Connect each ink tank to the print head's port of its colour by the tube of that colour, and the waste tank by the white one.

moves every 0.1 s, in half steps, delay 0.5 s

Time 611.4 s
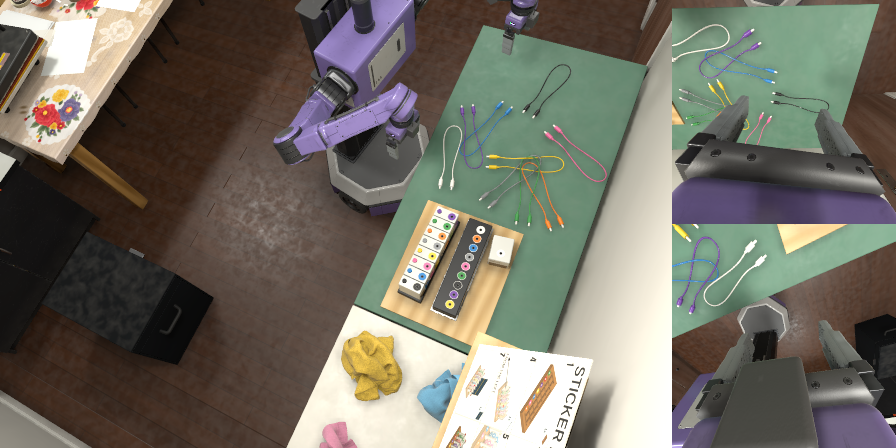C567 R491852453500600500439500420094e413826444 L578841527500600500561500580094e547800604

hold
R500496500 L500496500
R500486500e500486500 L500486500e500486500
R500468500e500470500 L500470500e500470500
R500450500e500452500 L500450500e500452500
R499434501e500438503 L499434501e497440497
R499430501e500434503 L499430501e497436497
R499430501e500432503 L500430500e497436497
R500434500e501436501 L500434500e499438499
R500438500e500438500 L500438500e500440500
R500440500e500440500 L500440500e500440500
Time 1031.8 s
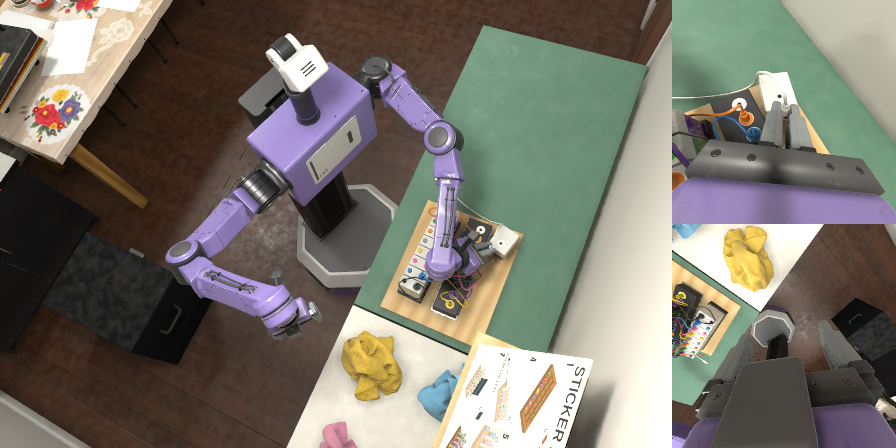C567 R423820313500600500409500460094e356799351 L551886380570562537546500411011e520826440

L504522504
L501518501
L501514501
L500514500
L500514500
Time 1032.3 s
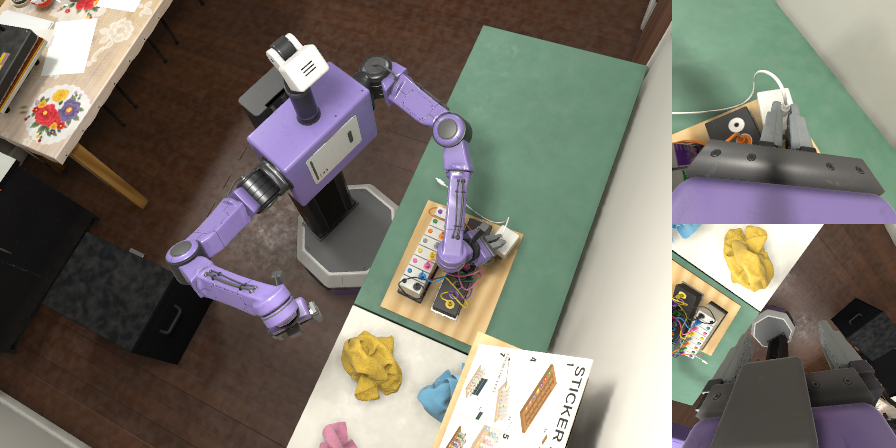C567 R423820314500600500409500460094e356799351 L558888385570561537546500411011e525826444

L500516500499500501500
L500516500
L500514500
hold
hold
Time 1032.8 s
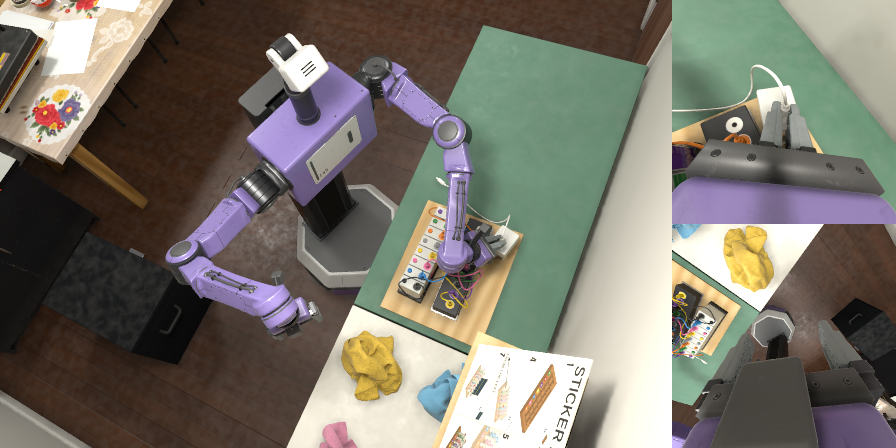C567 R423820314500600500409500460094e356799351 L558891385570561537546500411011e525828444

hold
L501522501500500506500
L501532501498500507500
L501538501497500508500
L501540501
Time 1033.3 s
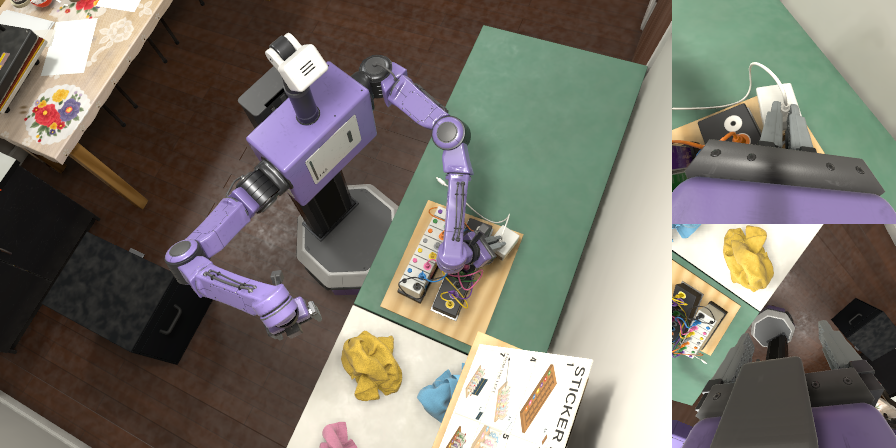C567 R422820314500600500409500460094e356799351 L558892385570561537547500412011e525829444

hold
hold
hold
hold
hold
L503526500
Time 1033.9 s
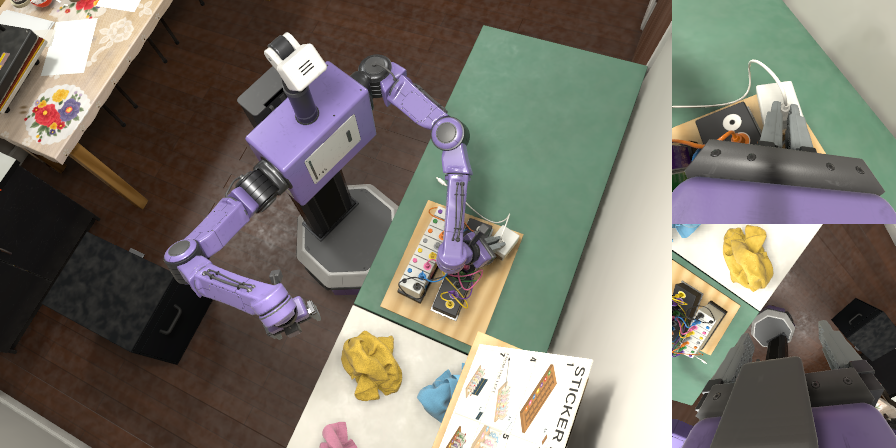C567 R422820314500600500409500460094e356799351 L558894385570562536547499412012e525831444

L501516501501500504500
L500506500503500503500
L500500500503500500500
L500498500
hold
L500496500
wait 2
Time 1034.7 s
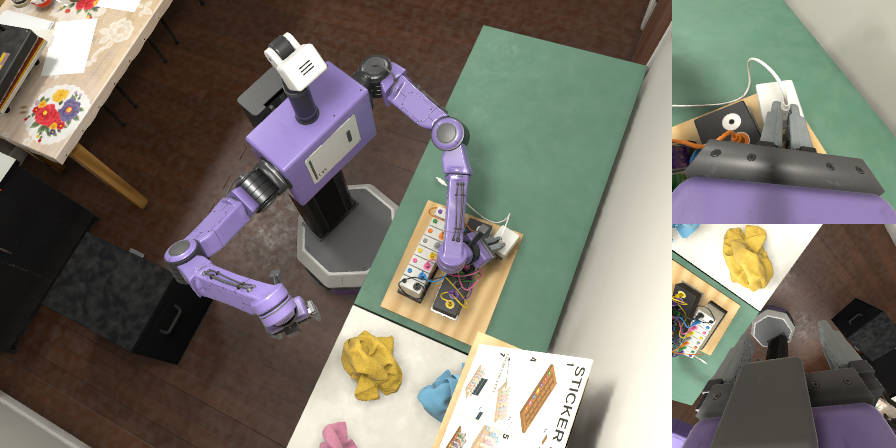C567 R422820314500600500409500460094e356799351 L558894385570562536547500412011e525831443

hold
L500498500501500499510
hold
hold
L500500500500500500500
L497500500
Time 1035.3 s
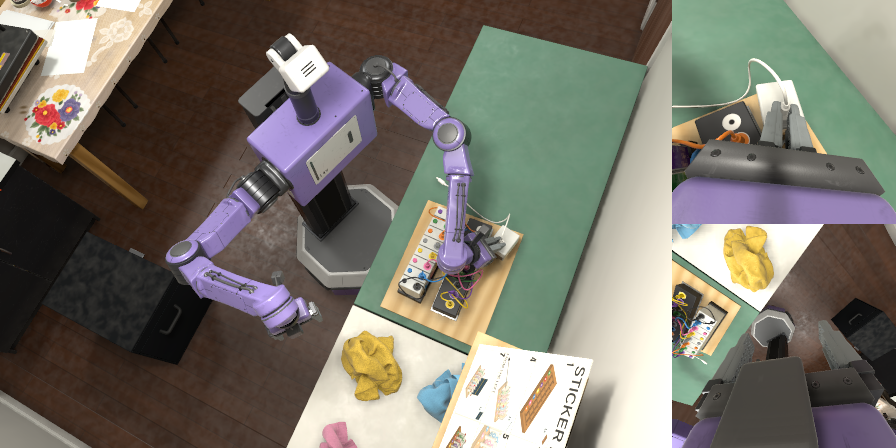C567 R423820314500600500408500460094e356799351 L558894385570562537547500411011e525830444

L487488495
L475474488
L464458482
L458452478
L463458480
L471468486
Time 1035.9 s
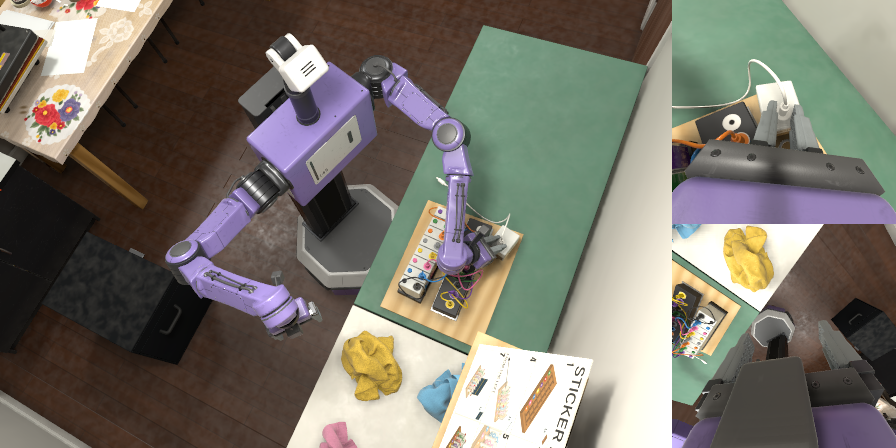C567 R423820314500600500409500460094e356799351 L558894385570561537547500411021e524830443

hold
L492490497
hold
hold
hold
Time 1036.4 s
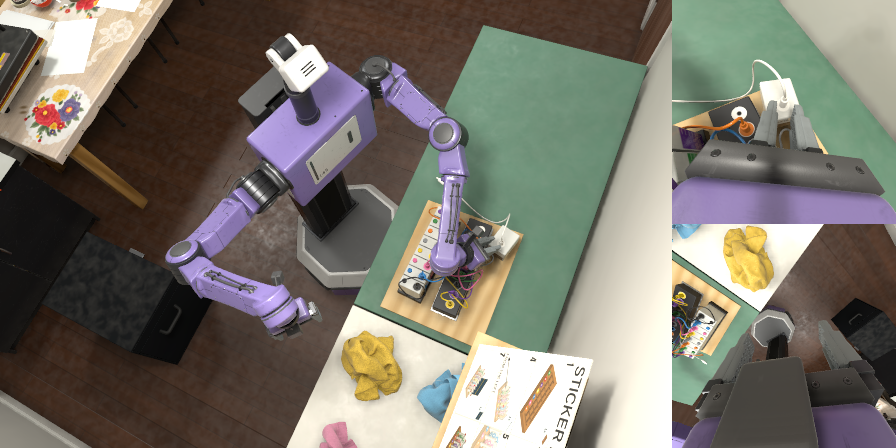C567 R423820314500600500409500460094e356799351 L551886382570561537546500411021e521825441

hold
hold
L494480517497506506503
L487462533494514514500
L481442550489524529500
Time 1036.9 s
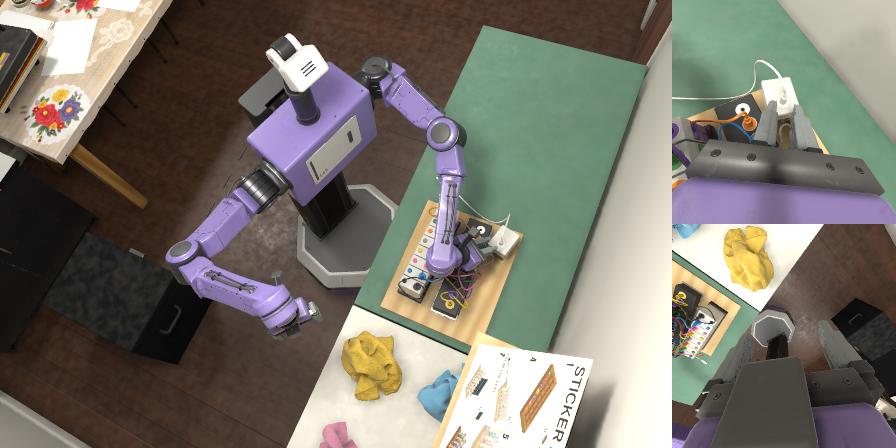C567 R423820314500600500409500460094e356799351 L550885381570561537547500411021e521825440

L473434563484536542500
L469432569482542552500
L463434575484548556500
L458442582486548559500
L454452589489550559500
L452466596493548561500
L450480603498550559500
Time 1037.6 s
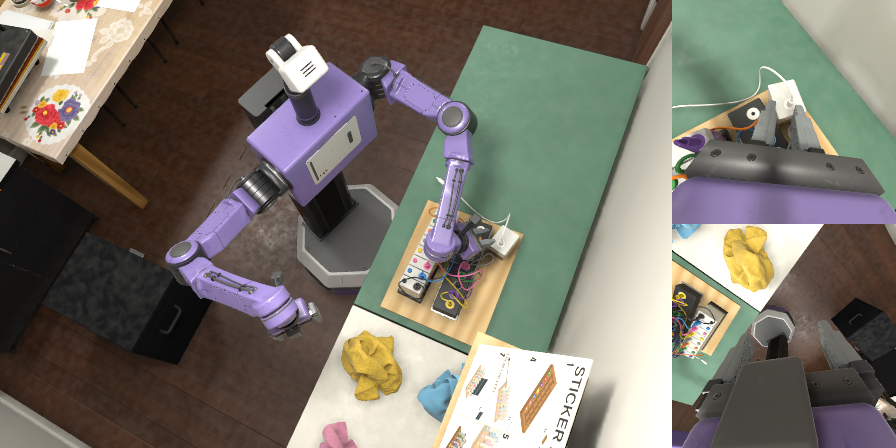C567 R423820313500600500409500460094e356799351 L547877388564572525535501406024e534816456

L449498607502550561500
L449514607505550561500
L449530607510550561500e504546611
L450544603515550560500
L452556599517550560500
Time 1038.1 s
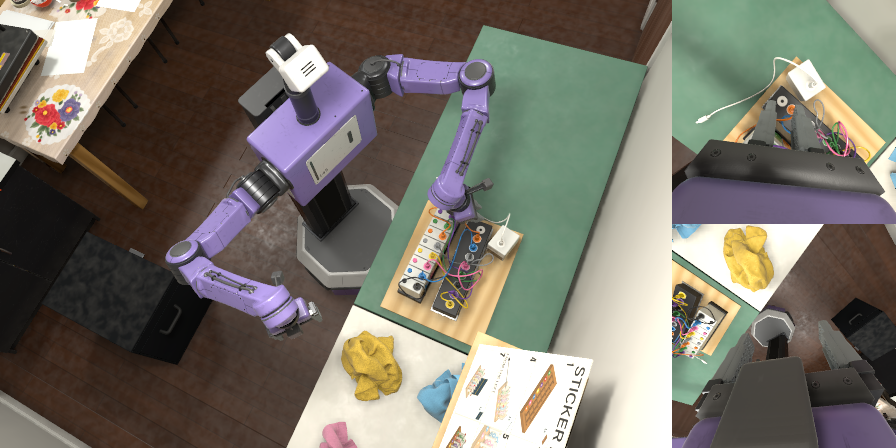C567 R423820314500600500409500460094e356799351 L539868405534594501501500400024e546817485

L455568593522550559500
L460578586526548558500
L463584581529548555500
L469588575530548554500
L472592570533548551500
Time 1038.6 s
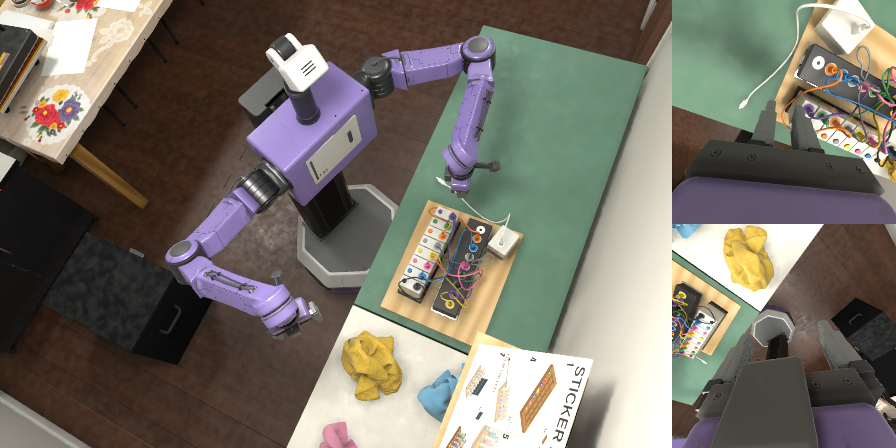C567 R423820314500600500408500460094e356799351 L530873424497600502469501405024e547825506

L476592563534546545500
L479590554532540538500
L484576542524530526500
L490558531
L494538520
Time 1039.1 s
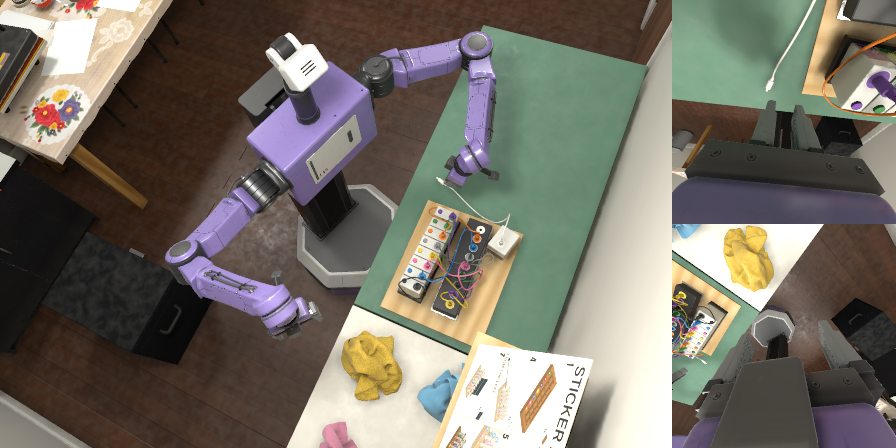C567 R423820314500600500409500460094e356799351 L523888439466591525441500419024e547830509

L495524513
L498514507
hold
hold
hold
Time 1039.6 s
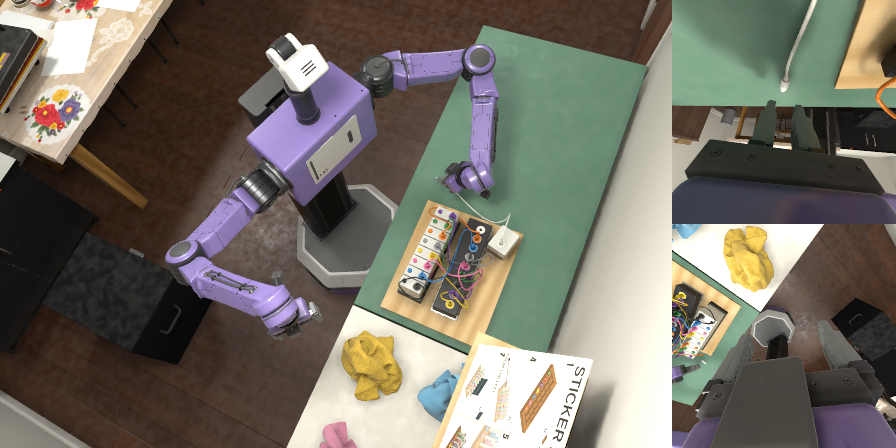C567 R423820313500600500409500460094e356799351 L520902447458579545427500432024e547834503

hold
hold
hold
L499516499
L497534500501502501500
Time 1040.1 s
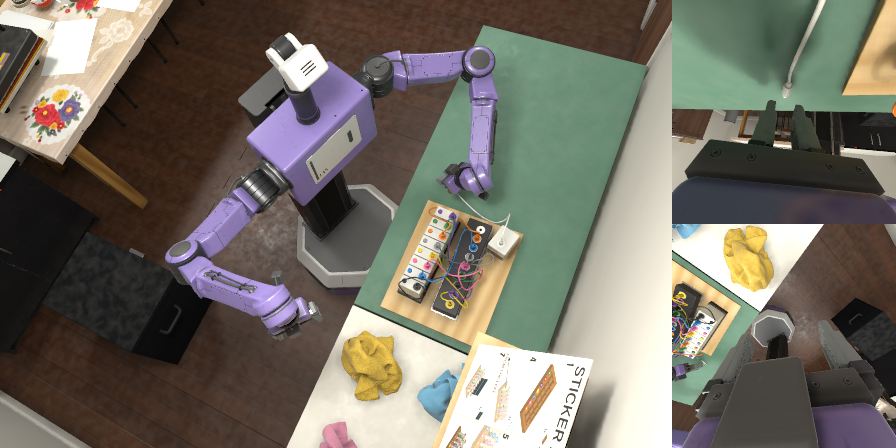C567 R423820314500600500409500460094e356799351 L520903448458579545427500432024e547835503

L497546500
L497546500
L500538500e497522494
L499528501
hold
L500508500
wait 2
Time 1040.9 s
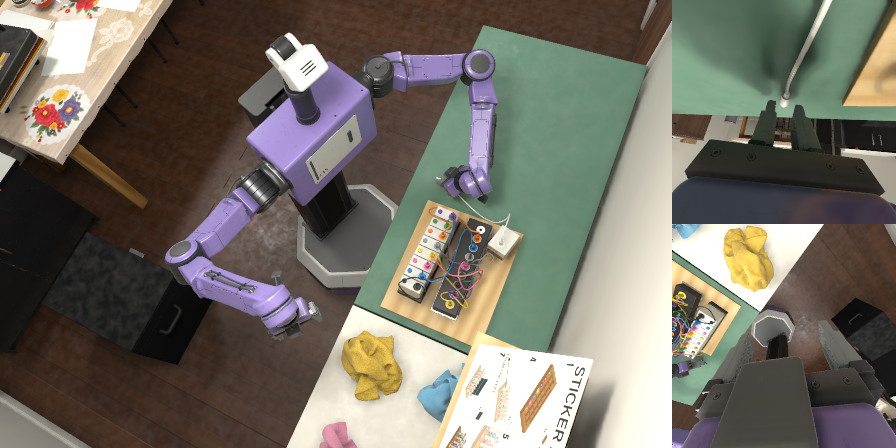C567 R423820314500600500409500460094e356799351 L519910448458578546426500432024e547837501

L500502500500500500475
hold
hold
L500502500
hold
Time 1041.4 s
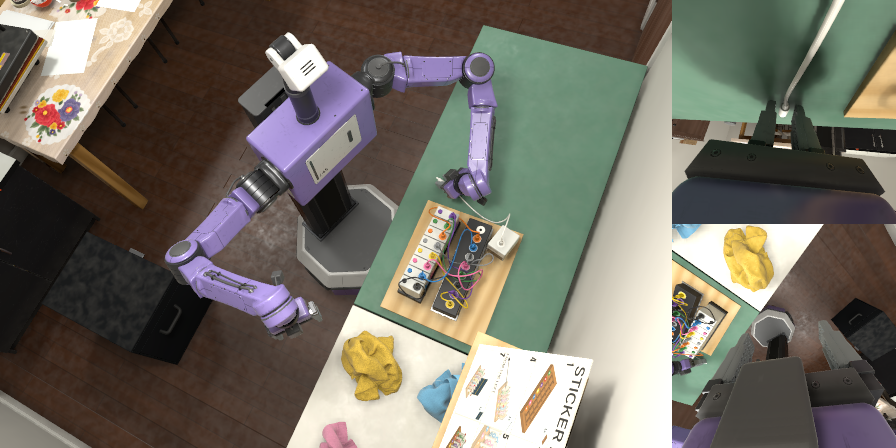C567 R423820314500600500409500460094e356799351 L519912448458578546426500432024e547839501

hold
L500472500
L503442500496502498500
L510412496484510488500
L517402492471520478500
L526404487459530467500
L533412483449536463500
L542418478444538462500
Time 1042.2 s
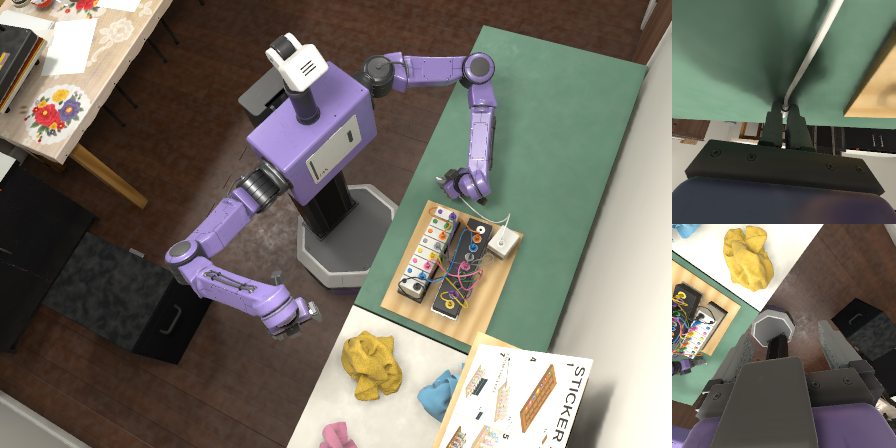C567 R423820314500600500409500460094e356799351 L520910448458579546426500432011e547838502

L548424472441540465500
L552426468438540468500
L555430463438540471500
L558436454435540473500
L562444446434540476500
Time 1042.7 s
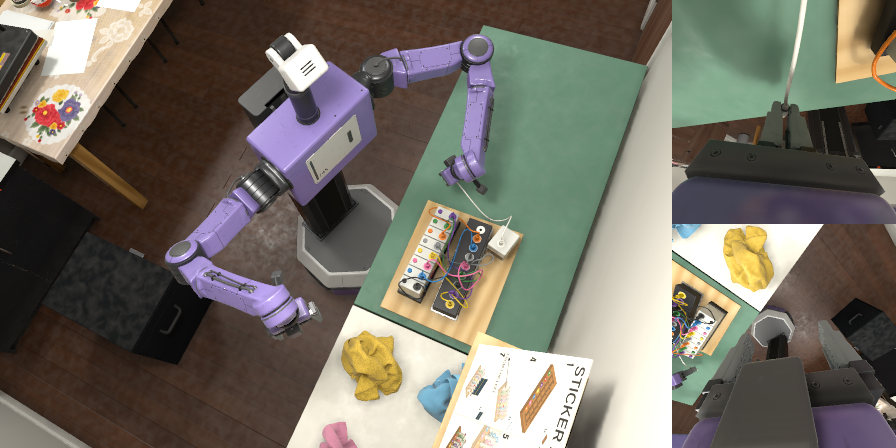C567 R423820314500600500409500460094e356799351 L524892445481594529416499446011e546828512

L562458435433540480500
L560470426431540484500
L556488419430538489500
L549502414428540493500
L542516415428540496500
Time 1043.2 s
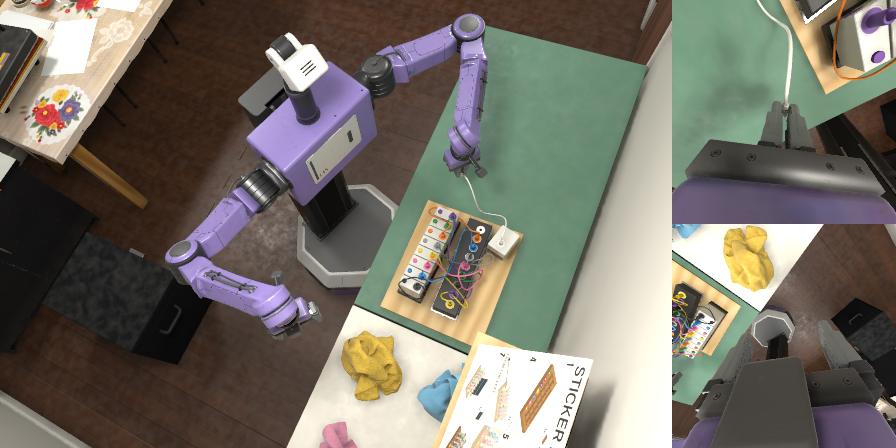C567 R423820314500600500409500460094e356799351 L534880438502600491405499470011e541825527

L533528418428538498500
L524544426432536503500
L517558438439530505500
L512560457457520504500
L507554472474510502500
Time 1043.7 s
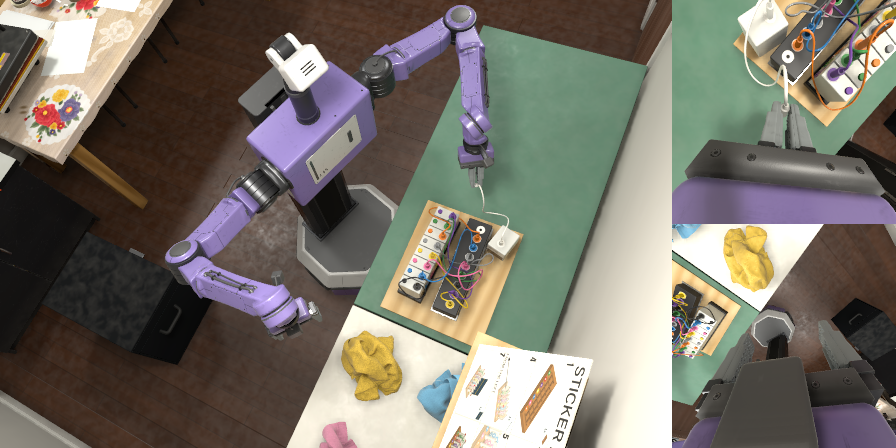C567 R423820314500600500409500460094e356799351 L544877424501586449400499496011e537827535

L504542483
L499528490
hold
L499508499
L500504500
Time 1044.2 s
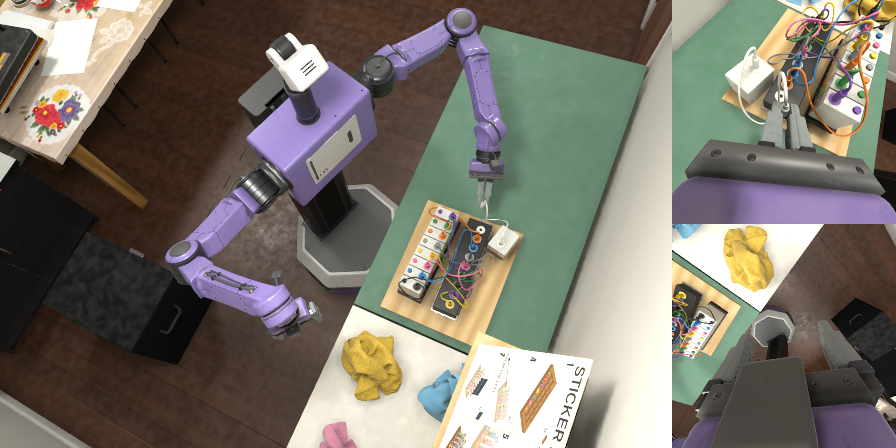C567 R423820314500600500409500460094e356799351 L547886412488563424401500516011e537831534

hold
hold
hold
hold
L497500479
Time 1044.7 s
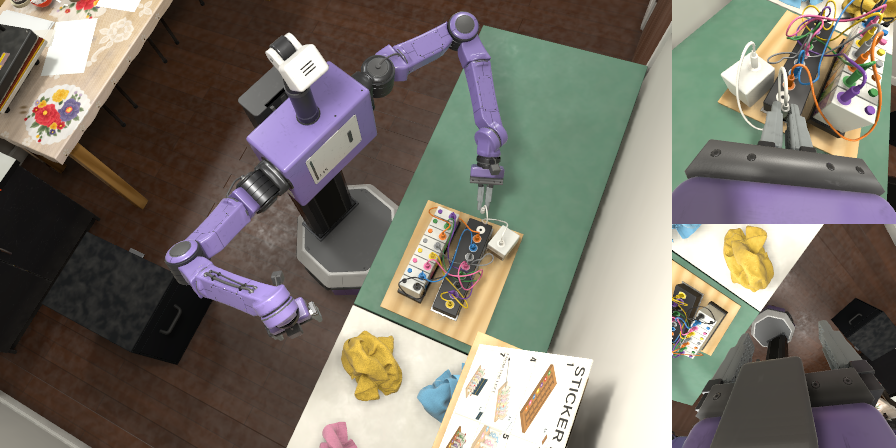C567 R423820314500600500409500460094e356799351 L547890411487562423401500516011e538832533

L492500456e517514465
L490504439499500499500
L490508436
L492514450
L496518469
L496518484
hold
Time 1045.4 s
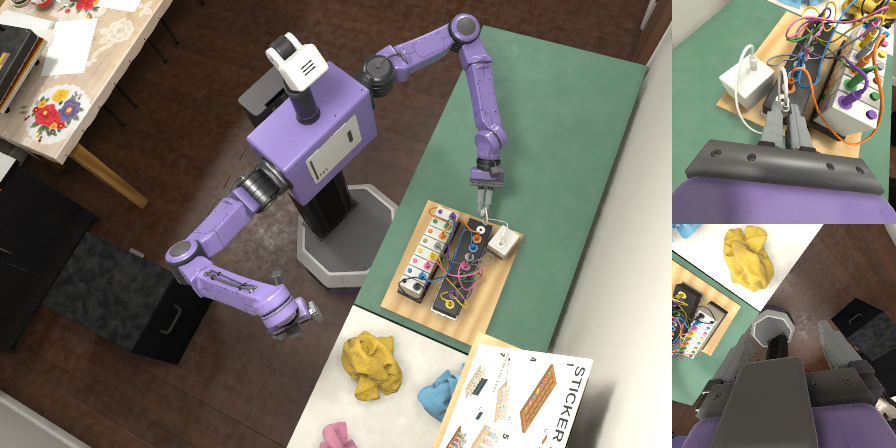C567 R423820314500600500409500460094e356799351 L546890406487562423401500516011e540833529

hold
hold
hold
hold
L506506500
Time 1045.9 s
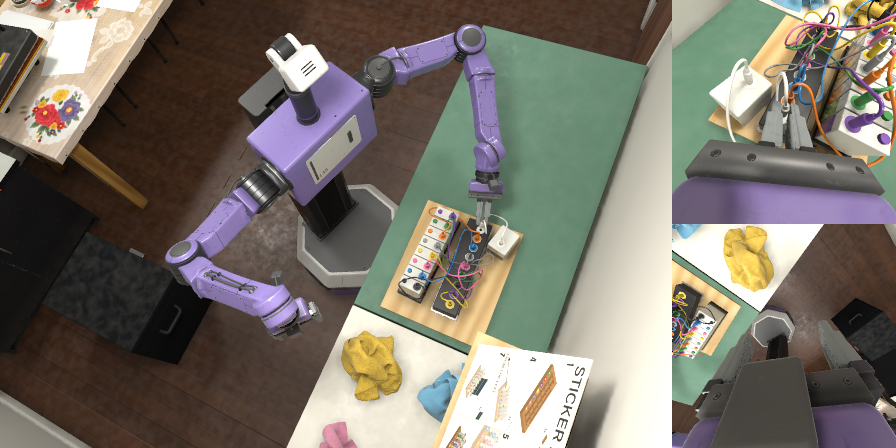C567 R423820314500600500409500460094e356799351 L546893400488562422401500516011e542835523

L510512499
L521514499
L530510500
L538506500
L538502500
L533500500
L521498499
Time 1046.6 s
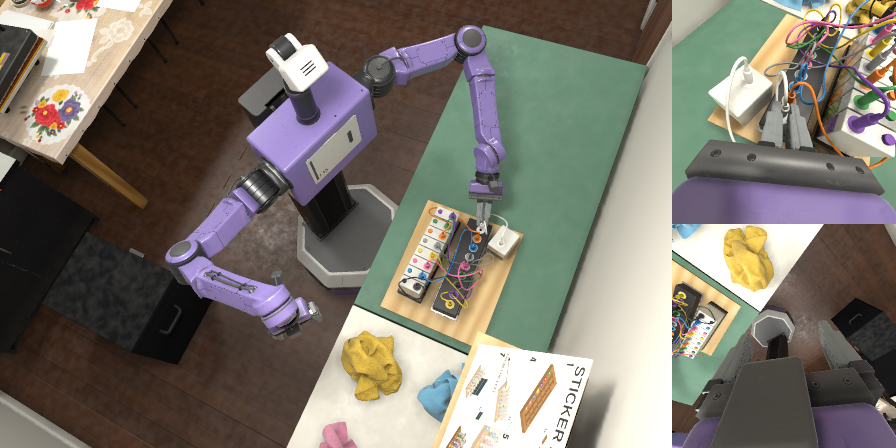C567 R423820314500600500409500460094e356799351 L546894400488562422401500516011e543836522

L503496500
L482494501
L466492501
L457490501
L460492501
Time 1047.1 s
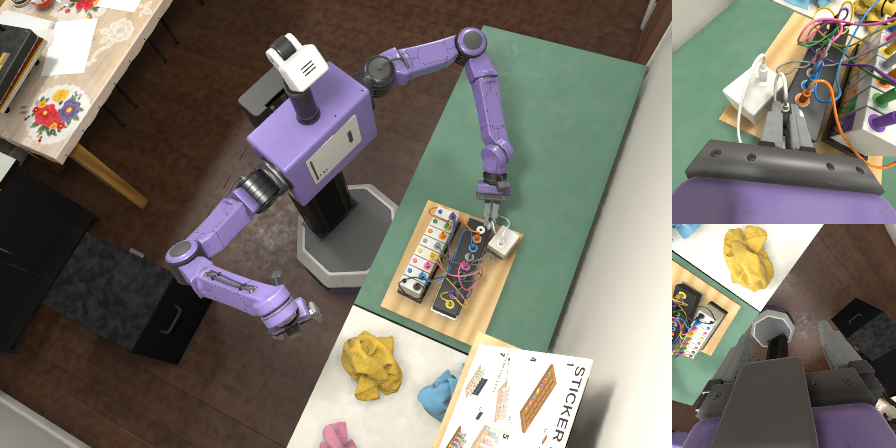C567 R423820314500600500409500460094e356799351 L553895400488562422401500516011e543836521

L469496502
hold
hold
hold
hold
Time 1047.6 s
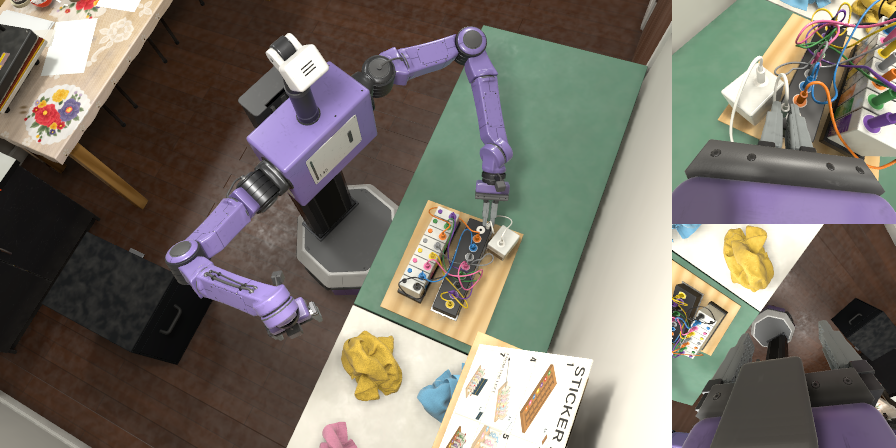C567 R423820314500600500409500460094e356799351 L549894400488562422401500516011e543835522

hold
L499504499
L499508499
L500510500
L500510500
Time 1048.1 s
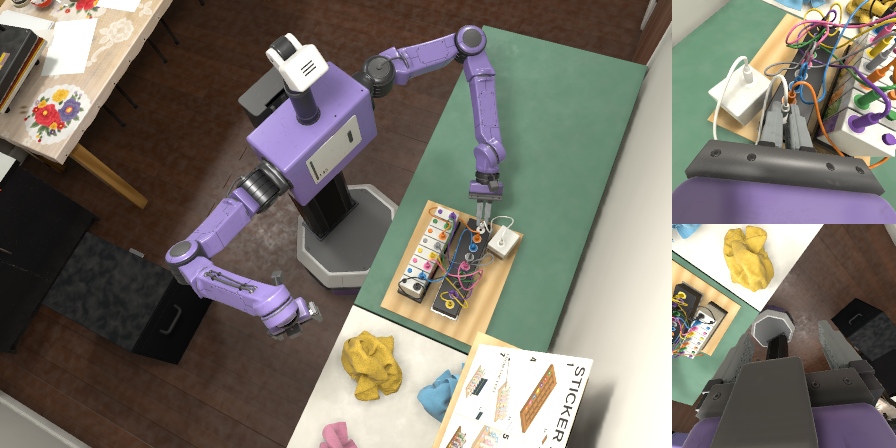C567 R423820314500600500409500460094e356799351 L546893400488562422401500516011e543835523

L500512500
L500514500
L500516500
L500516500
L500514500503500500500
hold
L500512500
